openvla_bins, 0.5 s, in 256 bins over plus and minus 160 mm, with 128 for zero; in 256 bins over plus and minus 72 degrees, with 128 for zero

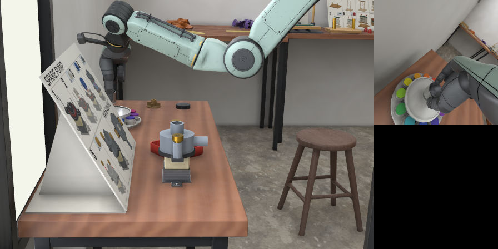R -227 -91 1632, -4 96 27, -17 -28 95, 21, tips 19 28 149, 20 83 150, 9 54 75, -13 52 67. Base. Camera 466, 2 -96 -28

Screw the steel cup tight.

128 128 128 128 166 139 13 128 128 128 128 128 128 128 128 128 128 128 128 128 128 128
